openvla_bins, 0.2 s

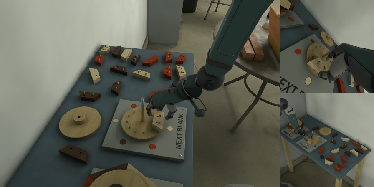R 66 77 752, -9 66 75, -97 -21 8, 29, tips 15 16 124, 15 78 125, 6 43 69. Base. Camera 631, -1 -75 -66

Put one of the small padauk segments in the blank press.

137 101 144 130 139 135 79 128 128 128 128 127 128 128 129 131 128 128 128
